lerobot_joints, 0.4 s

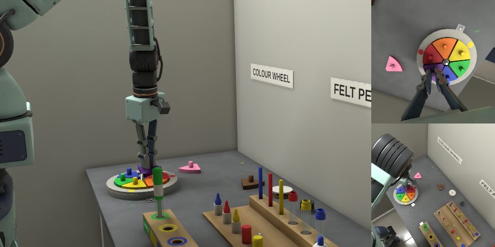R joints -4 47 32 118 -47 23 -56, 387 257 866, 0 13 -99, -80 -60 -8, 11. Torso joints 435. Base. Camera 119 -1057 1239, 27 94 -20, 96 -29 -5
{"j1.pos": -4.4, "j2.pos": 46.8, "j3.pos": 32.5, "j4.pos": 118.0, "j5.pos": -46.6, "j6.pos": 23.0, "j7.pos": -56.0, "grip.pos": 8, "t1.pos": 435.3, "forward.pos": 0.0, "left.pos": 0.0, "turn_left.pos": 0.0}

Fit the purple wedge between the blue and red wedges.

{"j1.pos": -5.7, "j2.pos": 48.6, "j3.pos": 30.5, "j4.pos": 117.4, "j5.pos": -47.9, "j6.pos": 21.3, "j7.pos": -55.2, "grip.pos": 0, "t1.pos": 435.2, "forward.pos": -0.1, "left.pos": 0.0, "turn_left.pos": 0.0}
